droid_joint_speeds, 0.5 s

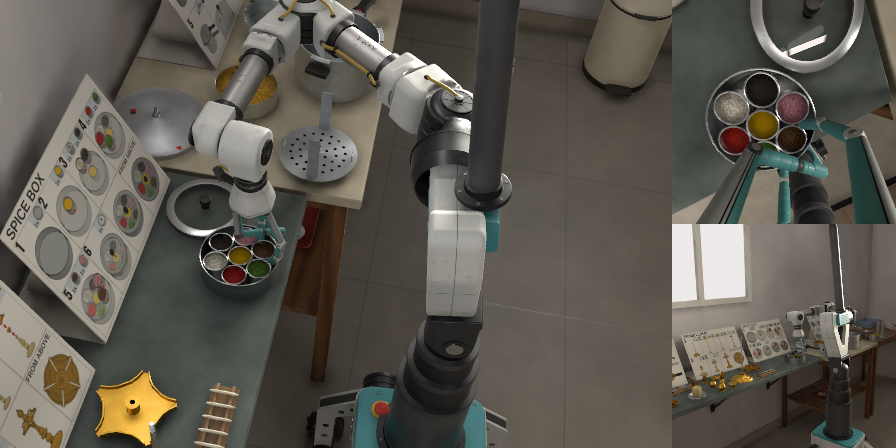R joints 101 47 -98 122 -88 87 48, 388 -122 44, -7 -3 -100, -89 -44 7, 65, tips 0 53 155, 28 15 200, -27 16 200. Torso joints 250. Camera 246 1029 1479, 0 -66 -76, -99 -9 8

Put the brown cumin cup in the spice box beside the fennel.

[0.00, 0.00, 0.00, 0.00, 0.00, 0.00, 0.00, 0.61, 0.000, 0.000, 0.000, 0.036, 0.007, 0.006, -0.034, 0.006, 0.006, 0.000]
